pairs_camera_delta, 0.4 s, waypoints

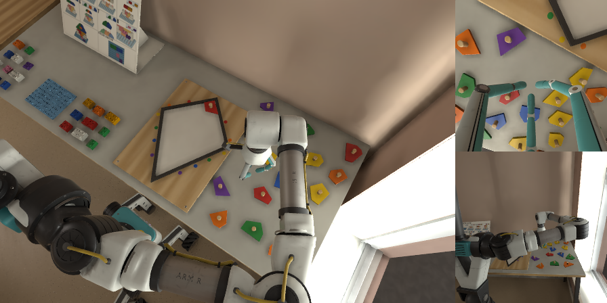R 80 59 923, 1 39 92, 59 -74 31, 21, tips 0 -17 199, 15 8 200, -14 8 200. Base. Camera 941, -1 -40 -92

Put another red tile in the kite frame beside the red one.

position x=+34 y=+68 z=-8 rotation rx=-0.6 ry=+1.2 rz=+2.5 grip=-1 thumb thumb_x=+0 thumb_y=+1 thumb_z=+0 index index_x=+0 index_y=+0 index_z=+0 middle middle_x=+1 middle_y=+0 middle_z=+0
